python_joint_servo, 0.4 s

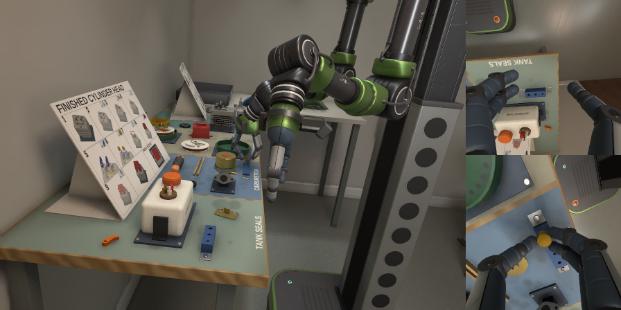R joints -39 -2 89 -33 -69 -114, 415 -12 38, -6 2 -100, -94 34 7, 14, tips 0 -17 145, 12 15 146, -12 14 146. L joints 37 -4 113 -27 -79 -139, 371 502 176, 0 0 -100, 17 99 0, 68, tips 0 43 145, 12 -42 147, -12 -42 147. Torso joints 808. Base. Camera 443 1056 426, 2 -94 -34, -99 -5 9
right.servo_j([-0.680, -0.042, 1.555, -0.573, -1.212, -1.991])
right.gripper.move(0.014)
right.move_thumb(0.000, -0.017, 0.145)
right.move_index(0.012, 0.015, 0.146)
right.move_middle(-0.012, 0.014, 0.146)
left.servo_j([0.648, -0.069, 1.976, -0.466, -1.374, -2.426])
left.gripper.move(0.068)
left.move_thumb(0.000, 0.043, 0.145)
left.move_index(0.012, -0.042, 0.147)
left.move_middle(-0.012, -0.042, 0.147)
torso.move(0.808)
base.move(0.000, 0.000, 0.000)

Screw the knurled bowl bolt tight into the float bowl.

right.servo_j([-0.681, -0.052, 1.644, -0.558, -1.279, -2.034])
right.gripper.move(0.000)
right.move_thumb(0.000, -0.013, 0.144)
right.move_index(0.012, 0.012, 0.145)
right.move_middle(-0.012, 0.012, 0.145)
left.gripper.move(0.069)
left.move_index(0.012, -0.043, 0.147)
left.move_middle(-0.012, -0.043, 0.147)
